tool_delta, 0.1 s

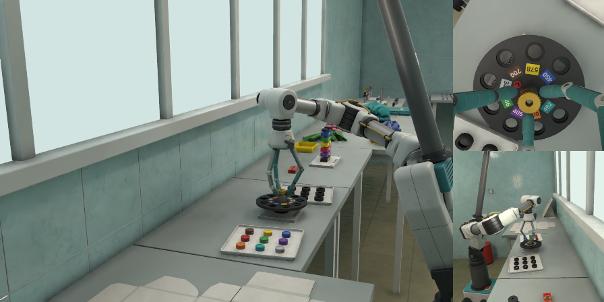R 170 460 1510, 0 100 0, -96 0 27, 33, tips 0 -23 199, 20 11 199, -20 11 199. Base. Camera 1361, 0 21 98, 100 2 0

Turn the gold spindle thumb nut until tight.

R500500500500500500491t500505500i495497500m505498500 B500500500
